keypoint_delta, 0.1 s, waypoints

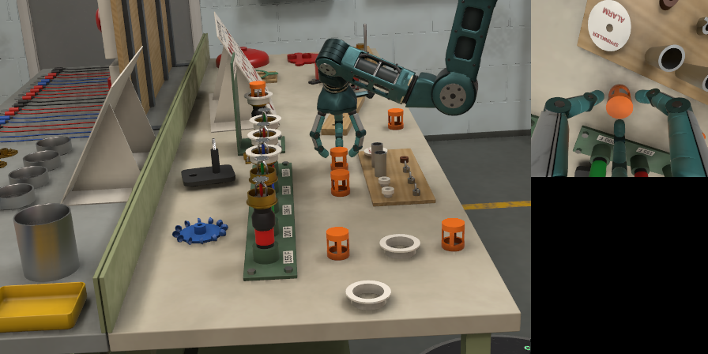R 130 616 1794, 0 100 0, -11 0 -99, 54, tips 0 -35 152, 31 18 152, -30 18 152. Base. Camera 668, -2 35 94, 100 7 0

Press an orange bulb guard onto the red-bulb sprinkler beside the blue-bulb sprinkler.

R500500500499500496500500505t500503499i496498499m504498499 B500500500
